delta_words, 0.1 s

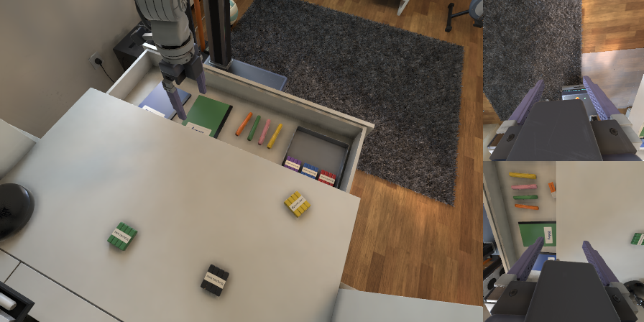R -111 461 381, 4 100 -2, -47 0 -88, 80. L 765 455 880, 0 100 0, -42 0 -91, 80. Camera 764, 2 90 43, 100 -2 0

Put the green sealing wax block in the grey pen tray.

R left 20 up 3 near 35 tipnear 4 cw 10 tipright 6 L right 0 tipaway 0
